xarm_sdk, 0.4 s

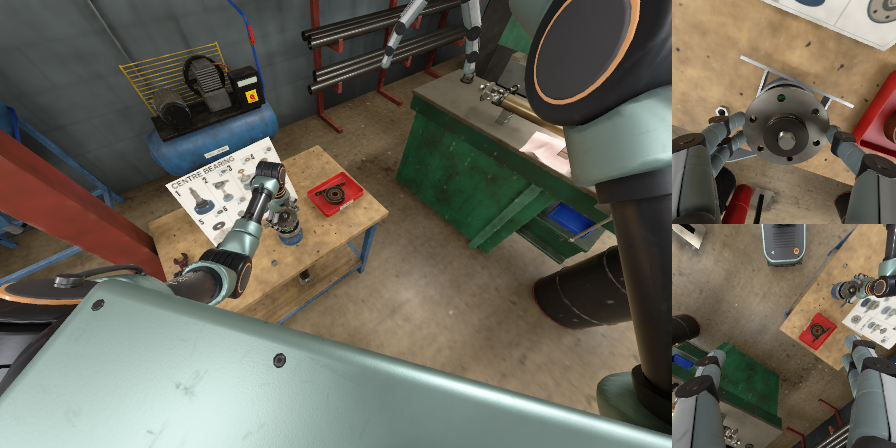R 623 -28 674, 0 0 -100, 0 100 0, 126, tips 0 -75 146, 12 74 147, -12 74 147. L 550 329 140, 0 1 -100, 94 -34 -1, 86, tips 0 55 146, 12 -48 147, -12 -48 147. Base. Camera 125 19 856, 52 13 -84, 24 -97 0
right.set_servo_cartesian([623.2, -27.5, 674.2, -179.9, -0.2, -180.0])
right.set_gripper_position(850)
right.move_thumb(0.0, -74.9, 145.6)
right.move_index(11.5, 73.6, 146.7)
right.move_middle(-11.5, 73.6, 146.7)
left.set_servo_cartesian([549.7, 329.3, 140.5, -179.6, -0.7, 70.0])
left.set_gripper_position(578)
left.move_thumb(0.0, 54.5, 145.7)
left.move_index(11.5, -48.3, 146.7)
left.move_middle(-11.5, -48.3, 146.6)
base.move(0.0, 0.0, 0.0)

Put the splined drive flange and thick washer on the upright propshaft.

right.set_servo_cartesian([622.6, -28.0, 674.4, -179.9, -0.2, -180.0])
left.set_servo_cartesian([549.4, 328.8, 132.7, -179.6, -0.7, 70.0])
left.set_gripper_position(477)
left.move_thumb(0.0, 26.1, 143.8)
left.move_index(11.5, -23.8, 144.5)
left.move_middle(-11.5, -24.7, 144.6)
base.move(-0.1, 0.0, 0.0)
